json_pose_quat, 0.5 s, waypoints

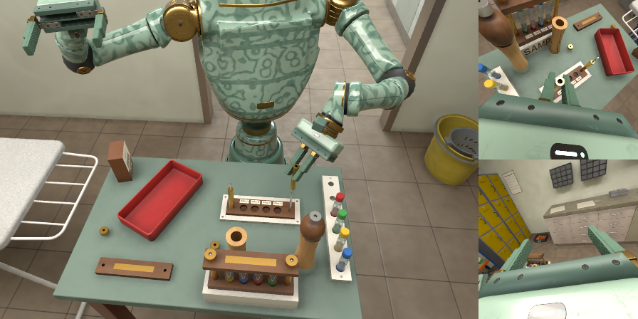R 415 -445 510, 99 -1 -13, -1 -100 -2, 110. L 539 -20 189, 35 -61 -71, -87 -50 1, 14. Base. Camera 1015 -212 808, -66 9 -75, 16 99 -3
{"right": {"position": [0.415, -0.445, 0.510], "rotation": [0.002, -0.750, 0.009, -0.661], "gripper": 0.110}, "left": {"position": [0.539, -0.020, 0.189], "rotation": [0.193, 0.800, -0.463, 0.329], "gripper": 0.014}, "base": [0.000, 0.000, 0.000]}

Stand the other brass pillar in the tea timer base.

{"left": {"position": [0.538, -0.020, 0.132], "gripper": 0.008}}
